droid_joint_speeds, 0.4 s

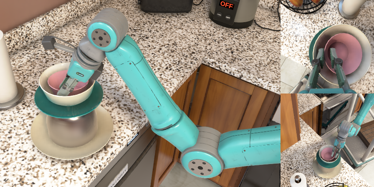R joints -30 49 95 2 -113 164, 948 381 1095, 42 29 -86, 70 -70 11, 15. Camera 360 683 1654, 54 -53 -66, -66 -75 6

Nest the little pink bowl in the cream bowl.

[-0.01, 0.02, 0.06, 0.00, 0.00, 0.01, 0.80]
